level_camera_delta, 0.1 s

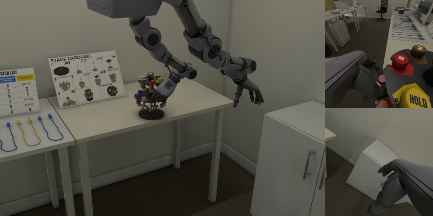R 392 617 1456, 0 100 0, 87 0 49, 96, tips 15 -12 123, 26 105 124, 5 106 125, -16 106 122, -40 102 103. L -27 678 1648, -37 84 40, 53 -16 83, 18, tips 15 -23 124, 23 -70 126, 5 -43 74, -11 -40 66, -27 -38 60. Base. Camera 1608, 0 41 91, 100 -1 0

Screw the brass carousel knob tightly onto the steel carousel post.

R500500500 L500500500500500500495t500496501i499506500m500499500r500500500l500500500 B500500500
